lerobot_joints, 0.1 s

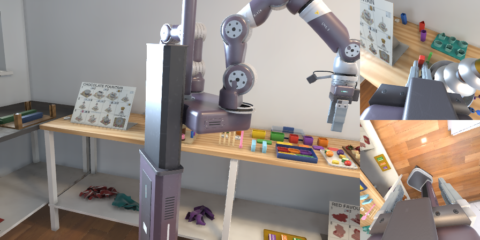R joints 46 -11 45 99 0 47 0, 275 -408 1137, 0 0 -100, -71 -70 0, 94. L joints 106 0 78 91 -32 -48 -2, 30 604 1019, 17 81 -56, 95 -28 -11, 11. Torso joints 827. Base. Camera -518 -961 1337, 41 88 -25, 91 -41 6
{"right_j1.pos": 45.6, "right_j2.pos": -10.9, "right_j3.pos": 44.6, "right_j4.pos": 99.2, "right_j5.pos": 0.3, "right_j6.pos": 47.3, "right_j7.pos": -0.2, "right_grip.pos": 100, "left_j1.pos": 106.1, "left_j2.pos": 0.5, "left_j3.pos": 78.5, "left_j4.pos": 91.3, "left_j5.pos": -31.8, "left_j6.pos": -47.6, "left_j7.pos": -1.9, "left_grip.pos": 12, "t1.pos": 826.7, "forward.pos": 0.0, "left.pos": 0.0, "turn_left.pos": 0.0}

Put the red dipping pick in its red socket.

{"right_j1.pos": 45.6, "right_j2.pos": -10.9, "right_j3.pos": 44.6, "right_j4.pos": 99.2, "right_j5.pos": 0.3, "right_j6.pos": 47.2, "right_j7.pos": -0.2, "right_grip.pos": 100, "left_j1.pos": 106.7, "left_j2.pos": 7.7, "left_j3.pos": 83.5, "left_j4.pos": 85.5, "left_j5.pos": -27.0, "left_j6.pos": -56.1, "left_j7.pos": -0.6, "left_grip.pos": 9, "t1.pos": 826.7, "forward.pos": 0.0, "left.pos": -0.1, "turn_left.pos": 0.0}
